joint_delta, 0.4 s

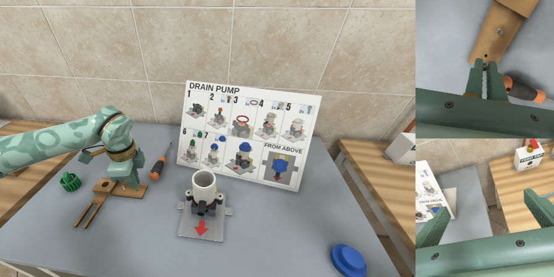R joints 67 101 -12 128 -119 96 10, 433 -422 390, 77 -8 -63, -8 -100 3, 110. L joints 85 55 -79 107 -136 110 118, 494 274 49, 0 1 -100, 98 20 0, 8. Torso joints 242. Base. Head 8 39. Camera 193 12 487, 77 10 -63, 13 -99 0

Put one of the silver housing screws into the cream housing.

L551404500538498574537492 B500500500
